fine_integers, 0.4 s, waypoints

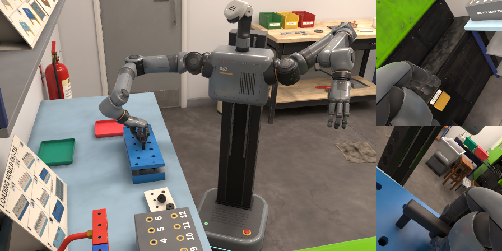R 431 -366 104, -6 10 -99, -52 85 12, 0, tips 17 42 122, 24 54 123, 6 48 122, -13 42 57. L 425 403 330, -1 0 -100, -100 -7 1, 96, tips 17 13 122, 29 -106 123, 6 -107 125, -18 -107 121. Base. Camera 1756 254 928, -85 -26 -46, -29 96 1
43062,-36598,10364,8374,-29917,-1736,0,1709,4215,12158,2417,5435,12347,560,4780,12234,-1348,4217,5712,42540,40294,33035,22979,-21357,-97,9600,1693,1268,12195,2906,-10599,12348,560,-10691,12459,-1799,-10701,12100,0,0,0

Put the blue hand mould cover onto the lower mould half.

43003,-36491,9958,8380,-29932,-1747,0,2196,7138,10542,2325,3759,11586,560,3569,11522,-1327,4142,5761,42392,40428,33040,22977,-21357,-68,9600,1693,1267,12195,2906,-10599,12349,560,-10690,12459,-1799,-10701,12099,-1,-1,4
